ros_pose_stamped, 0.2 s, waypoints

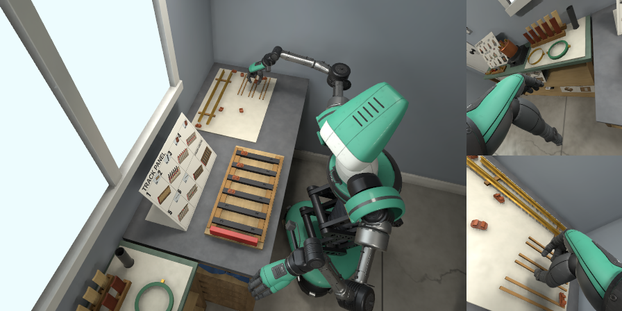R 355 -712 899, -2 -1 -100, 91 -41 -2, 16, tips 15 25 125, 15 69 125, 6 43 74, -10 40 66, -21 39 59. L 515 386 1027, 1 -1 -100, -99 -17 -1, 96, tips 15 12 123, 21 -106 124, 4 -106 125, -13 -107 122, -28 -104 102. Base. Camera 662 646 2046, -8 -60 -80, -99 14 0
right_pose: {position: {x: 0.3545, y: -0.7118, z: 0.8995}, orientation: {x: -0.840, y: -0.543, z: 0.011, w: 0.003}}
right_gripper: {position: 0.0157}
right_thumb: {thumb_x: 0.0147, thumb_y: 0.0252, thumb_z: 0.1247}
right_index: {index_x: 0.0150, index_y: 0.0687, index_z: 0.1254}
right_middle: {middle_x: 0.0061, middle_y: 0.0431, middle_z: 0.0738}
right_ring: {ring_x: -0.0096, ring_y: 0.0401, ring_z: 0.0659}
right_little: {little_x: -0.0214, little_y: 0.0391, little_z: 0.0594}
left_pose: {position: {x: 0.5146, y: 0.3861, z: 1.0265}, orientation: {x: -0.765, y: 0.644, z: -0.007, w: 0.001}}
left_gripper: {position: 0.0960}
left_thumb: {thumb_x: 0.0151, thumb_y: 0.0120, thumb_z: 0.1231}
left_index: {index_x: 0.0211, index_y: -0.1057, index_z: 0.1242}
left_middle: {middle_x: 0.0040, middle_y: -0.1062, middle_z: 0.1253}
left_ring: {ring_x: -0.0125, ring_y: -0.1069, ring_z: 0.1215}
left_little: {little_x: -0.0281, little_y: -0.1044, little_z: 0.1022}
base: {forward: 0.0000, left: 0.0000, turn_left: 0.000}

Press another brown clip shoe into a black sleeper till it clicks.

right_pose: {position: {x: 0.3347, y: -0.7757, z: 0.8960}, orientation: {x: -0.879, y: -0.477, z: 0.018, w: 0.003}}
right_gripper: {position: 0.0155}
right_thumb: {thumb_x: 0.0146, thumb_y: 0.0251, thumb_z: 0.1247}
right_index: {index_x: 0.0150, index_y: 0.0687, index_z: 0.1253}
right_middle: {middle_x: 0.0062, middle_y: 0.0436, middle_z: 0.0732}
right_ring: {ring_x: -0.0096, ring_y: 0.0400, ring_z: 0.0658}
right_little: {little_x: -0.0212, little_y: 0.0391, little_z: 0.0589}
left_pose: {position: {x: 0.5149, y: 0.3860, z: 1.0262}, orientation: {x: -0.765, y: 0.644, z: -0.006, w: 0.001}}
